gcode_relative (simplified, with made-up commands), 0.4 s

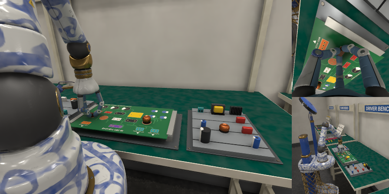R 313 246 44, 0 0 -100, 93 36 0, 10, tips 0 -8 142, 14 4 145, -16 5 145. Base. Camera 10 -267 299, 75 58 -33, 60 -80 -4

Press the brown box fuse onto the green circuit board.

G91 G1 X0.0 Y0.0 Z4.4 A0.0 B0.0 C0.0 S14.5
M100 (thumb) 0.0 -9.2 4.2
M100 (index) 25.9 7.9 13.9
M100 (middle) -26.1 8.0 12.8
